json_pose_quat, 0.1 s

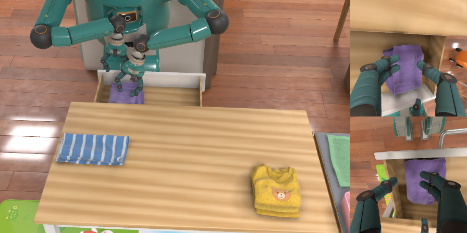R 273 -30 800, -1 -11 -99, 0 99 -11, 48, tips 0 -33 145, 12 32 146, -12 31 147. L 409 37 795, 11 -30 -95, -3 -95 30, 35, tips 0 26 145, 12 -26 146, -12 -26 146. Base. Camera 1845 270 1993, -73 -1 -68, -4 100 2
{"right": {"position": [0.273, -0.030, 0.800], "rotation": [0.003, 0.000, -0.999, 0.054], "gripper": 0.048, "thumb": [0.000, -0.033, 0.145], "index": [0.012, 0.032, 0.146], "middle": [-0.012, 0.031, 0.147]}, "left": {"position": [0.409, 0.037, 0.795], "rotation": [0.152, 0.987, -0.006, 0.059], "gripper": 0.035, "thumb": [0.000, 0.026, 0.145], "index": [0.012, -0.026, 0.146], "middle": [-0.012, -0.026, 0.146]}, "base": [0.000, 0.000, 0.000]}

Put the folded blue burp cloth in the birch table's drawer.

{"left": {"position": [0.408, 0.062, 0.792], "rotation": [0.203, 0.977, -0.004, 0.072], "gripper": 0.036, "thumb": [0.000, 0.027, 0.145], "middle": [-0.012, -0.025, 0.146]}}
